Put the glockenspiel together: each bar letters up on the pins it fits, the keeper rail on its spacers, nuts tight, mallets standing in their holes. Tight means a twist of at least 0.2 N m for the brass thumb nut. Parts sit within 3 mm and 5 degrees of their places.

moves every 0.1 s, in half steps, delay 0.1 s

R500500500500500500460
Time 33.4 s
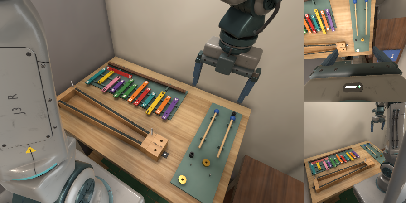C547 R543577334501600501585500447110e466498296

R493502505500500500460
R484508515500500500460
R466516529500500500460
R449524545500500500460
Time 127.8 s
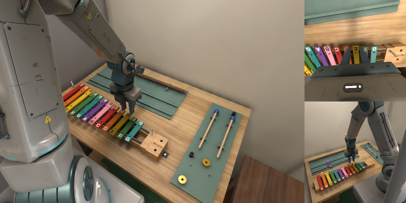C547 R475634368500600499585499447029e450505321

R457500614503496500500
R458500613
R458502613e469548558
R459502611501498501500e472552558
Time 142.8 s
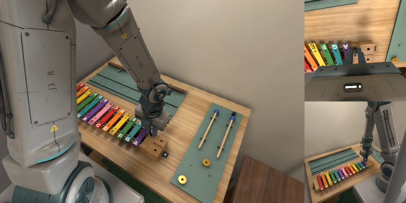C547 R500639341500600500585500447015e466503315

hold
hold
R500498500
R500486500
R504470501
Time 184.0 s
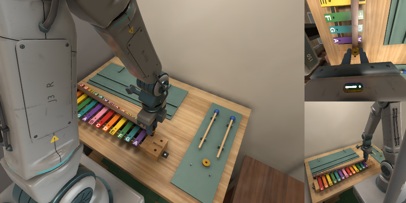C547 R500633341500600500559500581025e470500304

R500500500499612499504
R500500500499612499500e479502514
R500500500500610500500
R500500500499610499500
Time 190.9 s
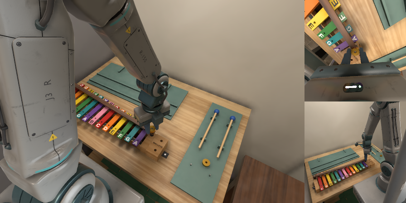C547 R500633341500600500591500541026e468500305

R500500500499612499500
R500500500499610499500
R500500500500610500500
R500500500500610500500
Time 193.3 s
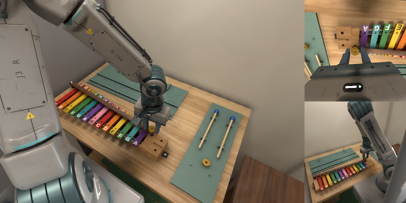C547 R500633341500600501409500541033e442510328

R499500499499412501500
R501500499500394500500
R500500500501390501500
R500500500501390501500e535484470
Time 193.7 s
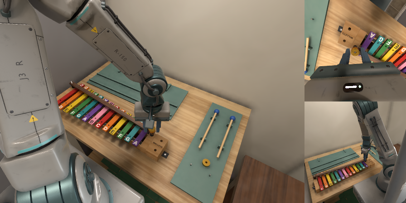C547 R500633341500600500401500489033e447507323

R501500499501390501500
R500500500500390500500
R500498500500390500500
R500498500500388500500
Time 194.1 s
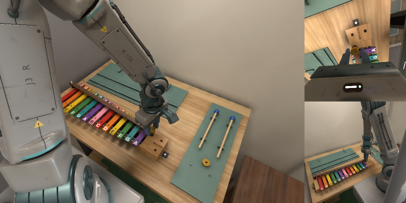C547 R500633341500600500440500420033e454503317

R500500500500388503500
R500500500500390503500
R501500501501390501500
R500500500500390500500
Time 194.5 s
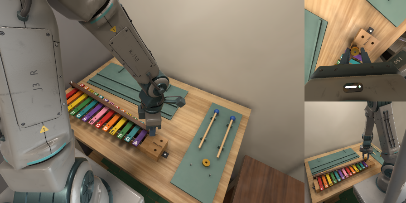C547 R500633341500600500518500402033e460502312

R500500500500390500500
R500500500501390501500
R500500500501390501500
R500500500500390500500
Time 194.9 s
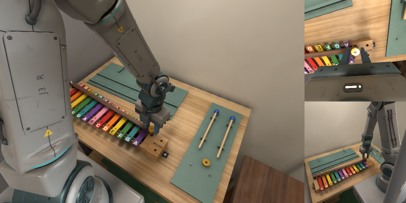C547 R500633341500600500584500446033e465501309

R500500500500390500500e510498492
R500500500500390500500
R500500500501390501500
R500498500501390501500
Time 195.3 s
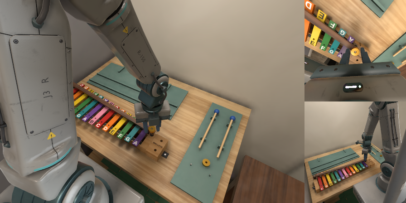C547 R500633341500600500597500525033e468500307

R500498500500388500500
R500500500500388500500
R500500500500390500500
R501500499501390501500
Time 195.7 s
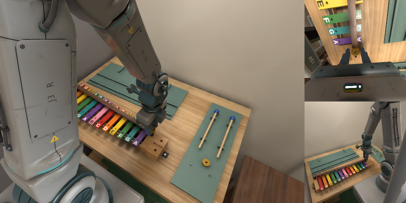C547 R500633341500600500547500588033e471500304

R499500499501398501500
R500500500500436500500
R500500500500476500500
hold
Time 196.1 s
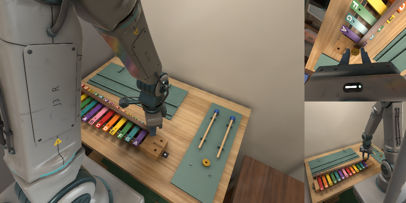C547 R500633341500600500481500598033e473500302

hold
R500500500500500500485
hold
hold
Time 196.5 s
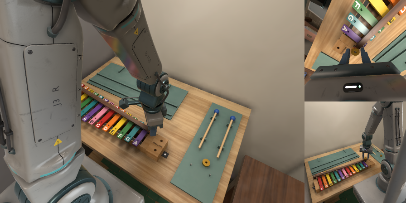C547 R500633341500600500479500598031e473500302

hold
R500500500500508500500
R500500500500546500492
R500500500500588500500
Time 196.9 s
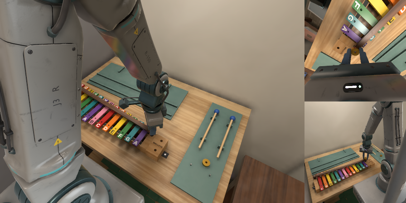C547 R500633341500600500481500598025e473500302

R500500500499608499500e481500515
R500500500499610499504
R501500499499610499500
R501500499499610499500
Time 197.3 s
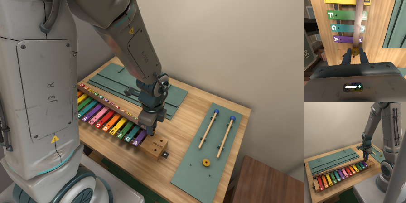C547 R500633341500600501551500586024e470500304

R501500499497610500500
R500500497497610500500
R500500497499612499500
R499500499499612499500
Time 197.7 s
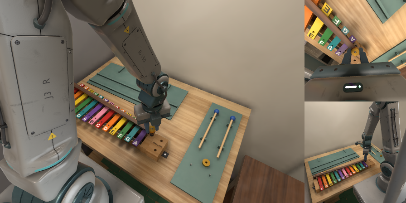C547 R500633341500600500598500522024e468500306

R499500499499610499500
R499500499500610500500e480504517
R499500499500610500500
R499500499499610499500
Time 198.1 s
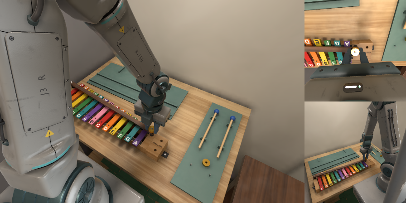C547 R500633341500600500582500443024e464501309

R499500499499612499500
R499500499499612499500
R499500499499610499500
R499500499499610499500
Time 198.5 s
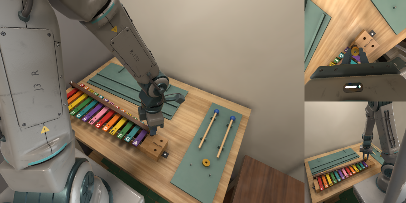C547 R500633341500600500514500401024e460502312

R499500499500610500500
R499500499500610500500e468512530
R499500499499610501500
R499500499497612500500
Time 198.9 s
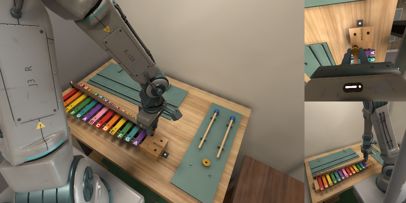C547 R500633341500600501438501422024e454503317

R499502499497612500500
R499502499499610499500
R500502500499610499500
R500502500499604499510
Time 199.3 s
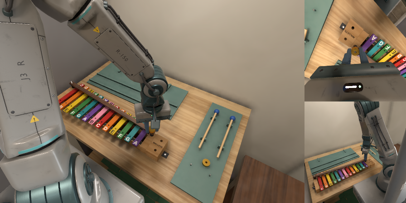C547 R500633341500600500400500493024e447507324

R500500500499564499509
R501500499499516499500
R501500499500458500500
R500502500499412501500
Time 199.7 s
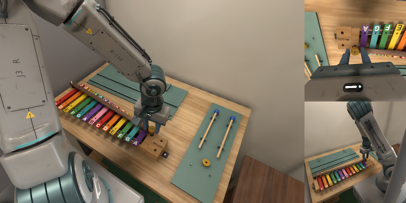C547 R500633341500600500408500540033e441511329

R501500499501392501500
R501498499501390501500
R500498500501390501500
R499500501500388500500
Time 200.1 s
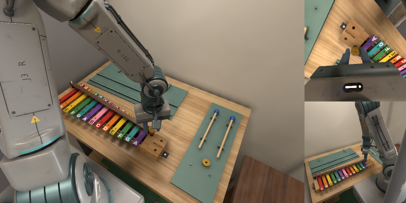C547 R500633341500600500405500470033e450506322

R500500500500388500500
R500500500501390501500
R500500500501390501500
R500500500500390500500
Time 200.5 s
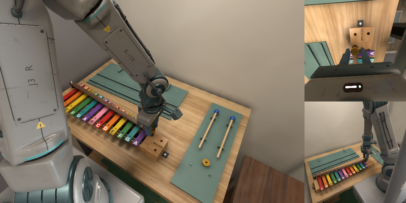C547 R500633341500600500458500409033e457503316

R500500500500390500500e516496485
R500498500499390501500
R500500500499390501500
R500500500501390501500
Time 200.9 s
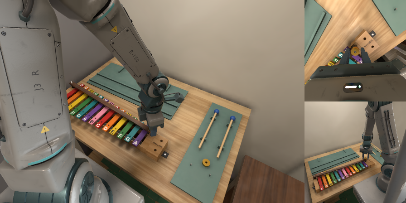C547 R500633341500600500538500407033e461501312

R500500500501390501500
R500500500501390501500
R500500500500390500500
R501500499500390500500
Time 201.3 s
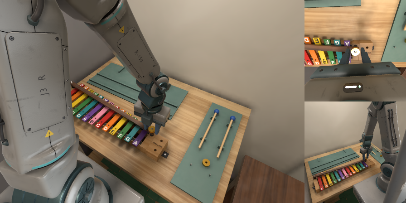C547 R500633341500600500593500464033e466501308

R500500500500390500500
R500500500501390501500
R500498500501388501500
R500498500500388500500
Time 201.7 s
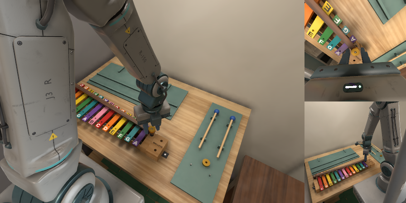C547 R500633341500600500590500544033e469500306

R500500500500390500500e507500495
R500500500500390500500
R500500500500390500500
R500500500501398501500
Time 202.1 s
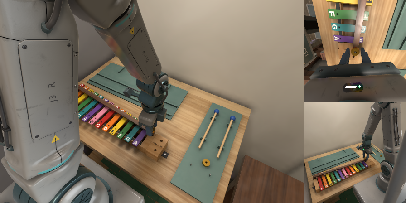C547 R500633341500600500529500596033e471500304

R500500500501436501500
R500500500500476500500
hold
hold
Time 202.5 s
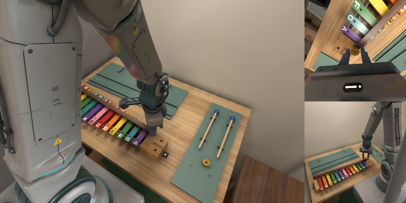C547 R500633341500600500480500598033e473500302

R501500499500500500484
hold
R500500500
hold
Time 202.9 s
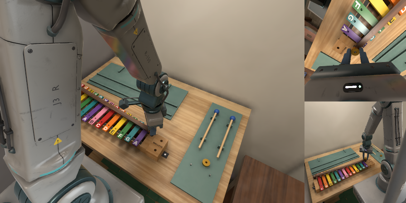C547 R500633341500600500479500598026e473500302

R500500500500508500500
R500500500500546500500
R500500500500588500500
R500500500500608500500
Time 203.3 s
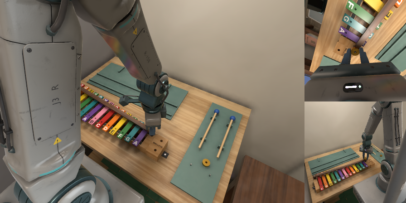C547 R500633341500600500502500600026e473500303

R500500500499610499500
R500500500499610499500
R500500500500610500500
R500500500500610500500
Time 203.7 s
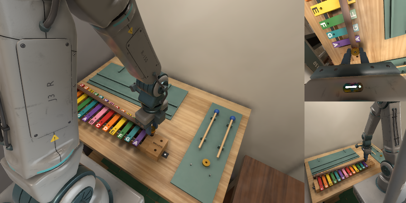C547 R500633341500600500574500567026e470500305

R499500499499610499500
R500500497499612499500e480502517
R500500497500612500500
R499500499500610500500
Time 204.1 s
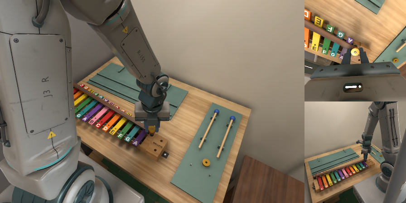C547 R500633341500600500600500491026e467500307

R499500499499610499500
R499500499497612500500
R500500500501462501500
R501500501
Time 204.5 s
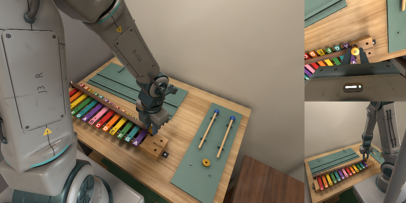C547 R500633341500600500569500427025e463501310

hold
hold
R501500501500500500504
R501500501500506500500
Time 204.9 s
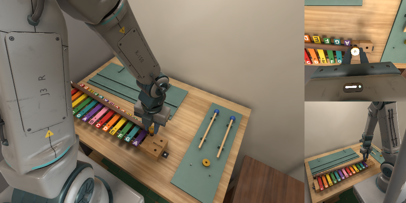C547 R500633341500600500591500458024e465501308

R501500501499518499500
R501500501499526499500
R501500501500526500500
R501500501500518500500
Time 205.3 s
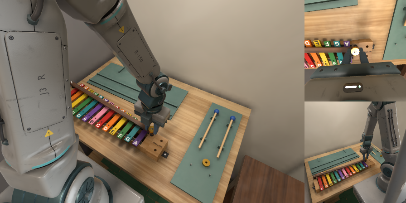C547 R500633341500600500584500446024e465501309

hold
hold
R501500501501516499500
R501500501501528499500
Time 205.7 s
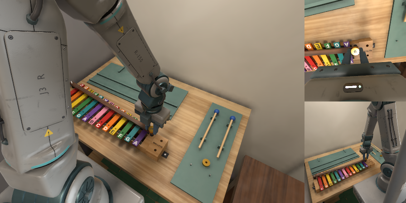C547 R500633341500600500581500441024e465501309

R501500501500528500500
R501500501500520500500
R501500501500512500500
hold
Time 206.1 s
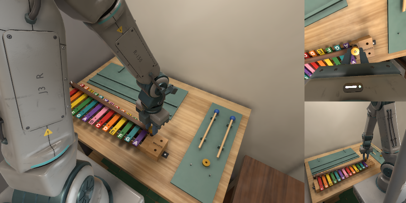C547 R500633341500600500570500428024e464501310

hold
R501500501501516499500
R501500501500528497500
R501500501499528499500
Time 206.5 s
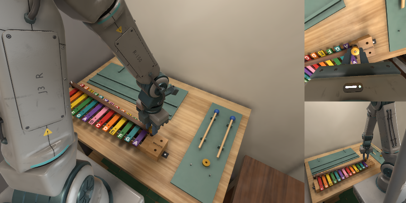C547 R500633341500600500564500423024e464501310

R501500501500522500500
hold
hold
R501500501500504500510
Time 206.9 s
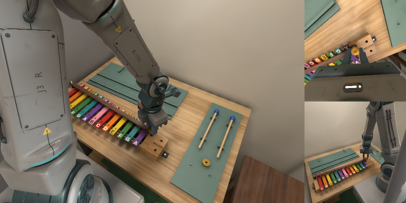C547 R500633341500600500555500416025e463501311

R501500501500504500508
R500498500
R500488497
R504476496
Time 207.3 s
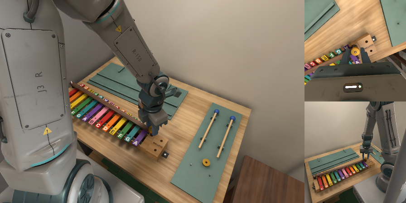C547 R500633341500600500553500415033e463501311

R525468487500496500500
R551468476500492500504
R579480460500482500500
R596492450500472500500e536508508
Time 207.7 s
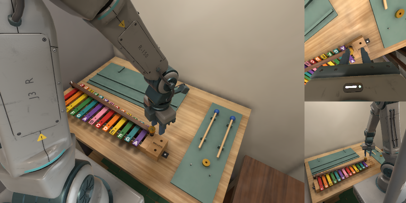C547 R508626337500600500557500418037e463499305

R605500446500466500500
R605502446500464500500
R606500445500464500500
R605502446500468500500
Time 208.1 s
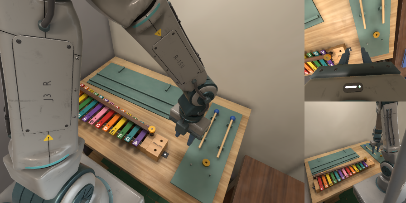C547 R530626326500600500575500434037e473502307

R594520452500476500500
R576540461500486500500
R545556476
R516562491500498497500
